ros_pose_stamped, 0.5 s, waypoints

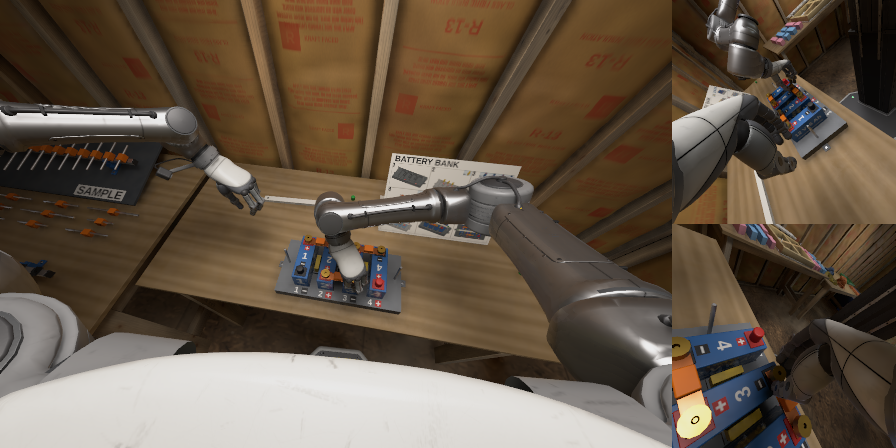R 378 -15 132, 0 1 -100, -85 -53 0, 28, tips 15 28 134, 26 73 135, 7 73 135, -11 44 71. L 506 300 262, 0 -1 -100, 20 98 -1, 28, tips 15 -28 134, 26 -72 135, 7 -73 135, -11 -44 71. Base. Head 5 55. Camera 128 10 761, 57 5 -82, 9 -100 0
right_pose: {position: {x: 0.3780, y: -0.0152, z: 0.1325}, orientation: {x: -0.874, y: 0.486, z: 0.004, w: 0.002}}
right_gripper: {position: 0.0285}
right_thumb: {thumb_x: 0.0149, thumb_y: 0.0283, thumb_z: 0.1338}
right_index: {index_x: 0.0258, index_y: 0.0730, index_z: 0.1350}
right_middle: {middle_x: 0.0065, middle_y: 0.0729, middle_z: 0.1355}
right_ring: {ring_x: -0.0108, ring_y: 0.0436, ring_z: 0.0711}
left_pose: {position: {x: 0.5056, y: 0.3004, z: 0.2622}, orientation: {x: 0.099, y: 0.995, z: -0.003, w: 0.001}}
left_gripper: {position: 0.0281}
left_thumb: {thumb_x: 0.0149, thumb_y: -0.0283, thumb_z: 0.1344}
left_index: {index_x: 0.0256, index_y: -0.0724, index_z: 0.1351}
left_middle: {middle_x: 0.0069, middle_y: -0.0728, middle_z: 0.1352}
left_ring: {ring_x: -0.0108, ring_y: -0.0438, ring_z: 0.0708}
base: {forward: 0.0000, left: 0.0000, turn_left: 0.000}
head: {pan: 0.093, tilt: 0.961}

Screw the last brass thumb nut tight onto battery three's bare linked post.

right_pose: {position: {x: 0.3786, y: -0.0161, z: 0.1276}, orientation: {x: -0.883, y: 0.470, z: 0.001, w: 0.000}}
right_gripper: {position: 0.0033}
right_thumb: {thumb_x: 0.0177, thumb_y: 0.0545, thumb_z: 0.1257}
right_index: {index_x: 0.0238, index_y: 0.0577, index_z: 0.1318}
right_middle: {middle_x: 0.0060, middle_y: 0.0585, middle_z: 0.1306}
right_ring: {ring_x: -0.0108, ring_y: 0.0436, ring_z: 0.0691}
left_pose: {position: {x: 0.5059, y: 0.2997, z: 0.2624}, orientation: {x: 0.099, y: 0.995, z: -0.002, w: 0.001}}
left_gripper: {position: 0.0283}
left_thumb: {thumb_x: 0.0145, thumb_y: -0.0279, thumb_z: 0.1336}
left_index: {index_x: 0.0256, index_y: -0.0725, index_z: 0.1351}
left_middle: {middle_x: 0.0064, middle_y: -0.0729, middle_z: 0.1349}
left_ring: {ring_x: -0.0107, ring_y: -0.0437, ring_z: 0.0702}
base: {forward: -0.0001, left: 0.0001, turn_left: 0.000}
head: {pan: 0.095, tilt: 0.961}
